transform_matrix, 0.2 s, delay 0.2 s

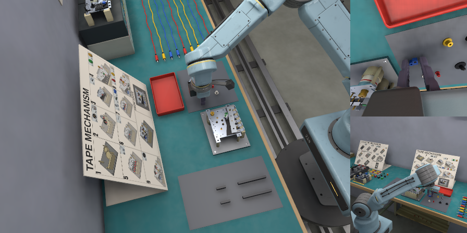R 514 -235 19, 0 1 -100, 0 -100 -1, 22. Camera 622 276 791, 0 -52 -85, -97 19 -12
matrix: 1.000 0.002 0.004 0.514 0.002 -1.000 0.013 -0.235 0.004 -0.013 -1.000 0.019; gripper: 0.022

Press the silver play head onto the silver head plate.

matrix: 1.000 0.005 0.004 0.514 0.005 -1.000 0.013 -0.234 0.004 -0.013 -1.000 0.020; gripper: 0.032
